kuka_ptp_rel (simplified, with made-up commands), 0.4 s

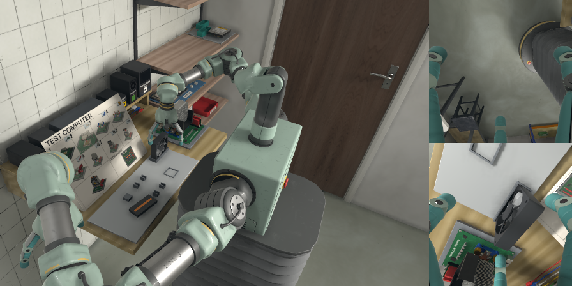R joints 106 52 -119 109 -111 85 -150, 464 -289 119, 0 0 -100, 100 -1 0, 127, tips 0 -71 146, 62 36 147, -62 36 147. L joints 139 80 -114 119 -124 139 -86, 329 428 307, 0 0 -100, 30 -95 0, 142, tips 0 82 147, 71 -41 147, -71 -41 147. Torso joints 367. Base. Camera -89 765 1011, 24 -76 -60, -92 -38 12

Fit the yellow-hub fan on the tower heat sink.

R: PTP_REL {A1 -0.40, A2 0.01, A3 -0.06, A4 -0.11, A5 -0.18, A6 -0.36, A7 0.11}
R: GRIP(126.8)
